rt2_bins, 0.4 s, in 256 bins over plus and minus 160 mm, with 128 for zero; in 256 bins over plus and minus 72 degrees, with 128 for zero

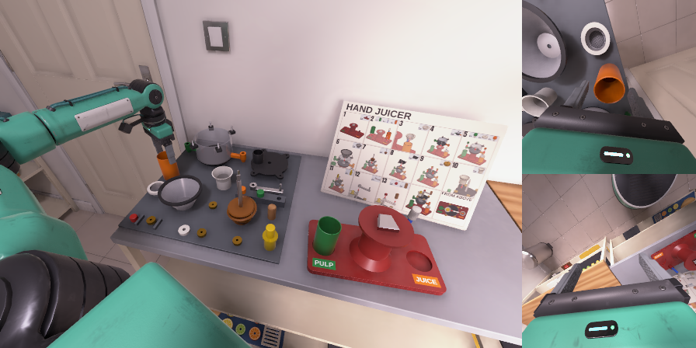R 361 -388 381, 0 0 -100, 0 100 0, 110. L 456 693 104, 0 0 -100, 14 99 0, 74. Base. Head 36 40. Camera 122 51 566, 62 45 -64, 59 -81 0

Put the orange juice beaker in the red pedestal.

0 128 128 128 128 128 128 0 129 128 115 128 128 128 83 128 128 128 128 128
